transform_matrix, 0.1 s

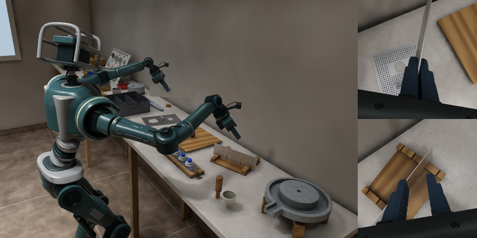R 590 -509 188, 54 -28 -79, -46 -89 0, 27. L 673 152 219, 43 -43 -80, -70 -71 0, 2. Base. Camera -389 -1299 777, 58 72 -39, 79 -61 4
right matrix: 0.703 -0.463 0.540 0.590 -0.370 -0.886 -0.278 -0.509 0.607 -0.004 -0.794 0.188; gripper: 0.027
left matrix: 0.568 -0.703 0.428 0.673 -0.559 -0.711 -0.427 0.152 0.604 0.004 -0.797 0.219; gripper: 0.002
base: 0.000 0.000 0.000

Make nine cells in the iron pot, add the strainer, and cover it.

right matrix: 0.643 -0.584 0.495 0.598 -0.467 -0.811 -0.352 -0.505 0.607 -0.005 -0.794 0.176
left matrix: 0.568 -0.703 0.428 0.673 -0.558 -0.711 -0.428 0.152 0.605 0.004 -0.796 0.220; gripper: 0.000
